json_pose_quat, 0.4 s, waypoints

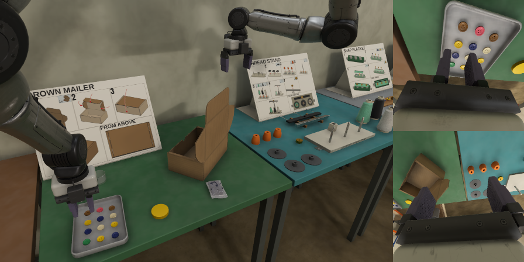R 350 -201 299, 0 0 -100, 0 -100 0, 94. L 104 427 66, 0 0 -100, -5 -100 0, 27. Base. Camera -447 379 541, 78 -40 -48, -45 -89 0
{"right": {"position": [0.350, -0.201, 0.299], "rotation": [0.000, 1.000, 0.000, 0.000], "gripper": 0.094}, "left": {"position": [0.104, 0.427, 0.066], "rotation": [0.001, 1.000, -0.024, 0.002], "gripper": 0.027}, "base": [0.000, 0.000, 0.000]}

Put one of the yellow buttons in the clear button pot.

{"left": {"position": [0.107, 0.429, 0.024], "rotation": [0.000, 1.000, -0.029, 0.001], "gripper": 0.022}}
